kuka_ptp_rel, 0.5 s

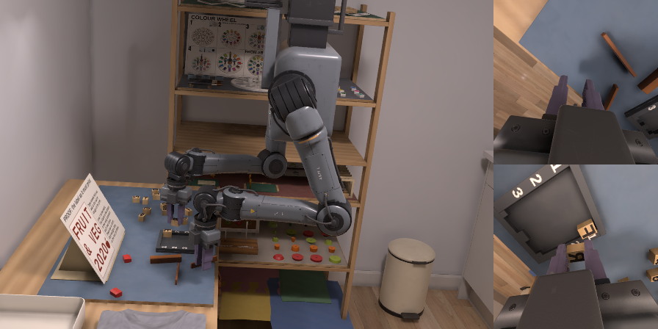R joints -2 -4 -18 99 -31 -100 -28, 379 -65 81, 0 0 -100, 97 -24 0, 27. L joints -30 5 -8 125 4 -94 44, 256 218 82, 0 0 -100, 63 -78 0, 26. Torso joints 641. Base. Camera 158 1669 920, -1 -94 -33, -100 -2 8

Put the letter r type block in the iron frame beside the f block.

R: PTP_REL {A1 5.92, A2 -1.87, A3 -2.39, A4 -8.19, A5 -4.50, A6 1.60, A7 -7.73}
R: GRIP(18.9)
